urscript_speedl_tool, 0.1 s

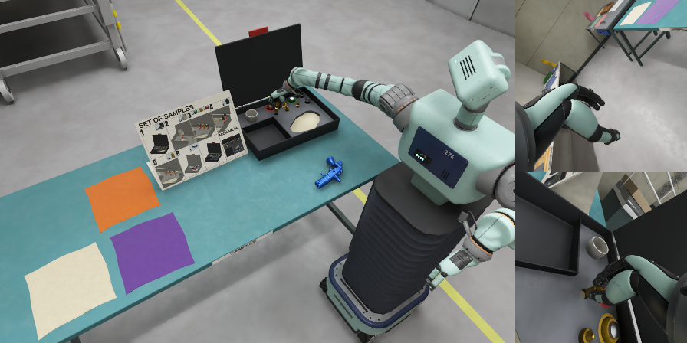R 91 1103 1401, 0 100 0, -99 0 10, 10, tips 13 28 105, 18 49 105, 3 52 106. L 467 876 408, 0 100 0, 85 0 52, 50, tips 13 -8 105, 18 -71 105, 4 -71 105. Base. Camera 1180, 0 75 66, 100 0 0

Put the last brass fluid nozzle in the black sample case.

speedl(in_tool([0.003, 0.001, 0.015, -0.04, -0.01, 0.00]), a=5) # right
rq_move(255) # right
set_thumb([0.000, 0.000, 0.000]) # right
set_index([0.000, 0.000, 0.000]) # right
set_middle([0.000, 0.000, 0.000]) # right
speedl(in_tool([0.000, 0.000, 0.000, 0.00, 0.00, 0.00]), a=5) # left
rq_move(97) # left
set_thumb([0.000, 0.000, 0.000]) # left
set_index([0.000, 0.000, 0.000]) # left
set_middle([0.000, 0.000, 0.000]) # left
set_base([0.000, 0.000, 0.00])
